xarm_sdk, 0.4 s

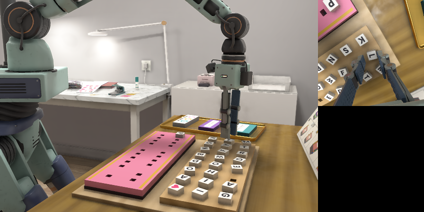R 614 -137 67, -1 0 -100, 65 76 -1, 32. Base. Camera 385 -993 307, 4 98 -20, 100 -4 0
arm.set_servo_cartesian([613.7, -136.5, 66.7, -179.4, -0.5, 139.3])
arm.set_gripper_position(197)
base.move(0.0, 0.0, 0.0)

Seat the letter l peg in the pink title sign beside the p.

arm.set_servo_cartesian([616.3, -137.2, 66.0, -179.7, -0.2, 140.5])
